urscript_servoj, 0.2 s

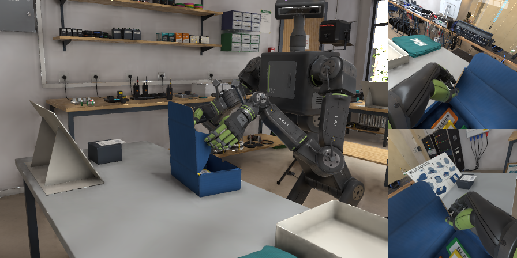R joints 36 17 -58 122 -20 -106 130, 497 -64 962, 71 37 -60, 46 -89 0, 8, tips 19 37 125, 20 63 127, 3 56 125, -12 52 121, -27 52 109. L joints 20 18 -35 129 -19 -93 111, 500 128 966, 69 -41 -60, -51 -86 0, 8, tips 18 -36 124, 19 -63 125, 3 -56 126, -12 -53 120, -28 -55 109. Torso joints 418. Base. Camera 1013 1016 1202, -45 -87 -20, -89 46 1
servoj([0.6260, 0.3028, -1.0096, 2.1310, -0.3447, -1.8560, 2.2675]) # right
rq_move(235) # right
set_thumb([0.019, 0.037, 0.125]) # right
set_index([0.020, 0.063, 0.127]) # right
set_middle([0.003, 0.056, 0.125]) # right
set_ring([-0.012, 0.052, 0.121]) # right
set_little([-0.027, 0.052, 0.109]) # right
servoj([0.3490, 0.3192, -0.6168, 2.2514, -0.3327, -1.6227, 1.9301]) # left
rq_move(233) # left
set_thumb([0.018, -0.036, 0.124]) # left
set_index([0.019, -0.063, 0.125]) # left
set_middle([0.003, -0.056, 0.126]) # left
set_ring([-0.012, -0.053, 0.120]) # left
set_little([-0.028, -0.055, 0.109]) # left
set_torso([0.418])
set_base([0.000, 0.000, 0.0000])

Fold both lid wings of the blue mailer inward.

servoj([0.5926, 0.3686, -1.0114, 2.2221, -0.3116, -1.8242, 2.2456]) # right
rq_move(207) # right
set_thumb([0.015, 0.030, 0.124]) # right
set_index([0.020, 0.065, 0.125]) # right
set_middle([0.003, 0.063, 0.124]) # right
set_ring([-0.012, 0.061, 0.121]) # right
set_little([-0.028, 0.064, 0.109]) # right
servoj([0.3053, 0.3982, -0.5904, 2.3297, -0.2426, -1.5855, 1.9148]) # left
rq_move(210) # left
set_thumb([0.016, -0.031, 0.124]) # left
set_index([0.020, -0.065, 0.125]) # left
set_middle([0.003, -0.063, 0.125]) # left
set_ring([-0.012, -0.062, 0.121]) # left
set_little([-0.027, -0.064, 0.109]) # left
set_base([0.000, 0.000, -0.0001])
